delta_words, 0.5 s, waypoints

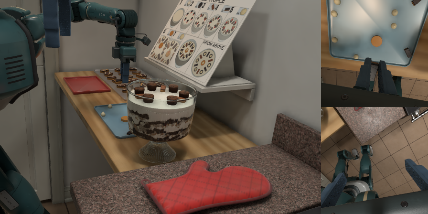R -171 92 582, 0 100 1, 10 1 -99, 110. L -107 323 1136, 0 100 0, 36 0 -93, 14. Camera 487, 2 35 94, 100 -7 0

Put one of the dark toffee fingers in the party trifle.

R right 0 tipaway 0 L right 126 up 84 near 129 ccw 4 close 3
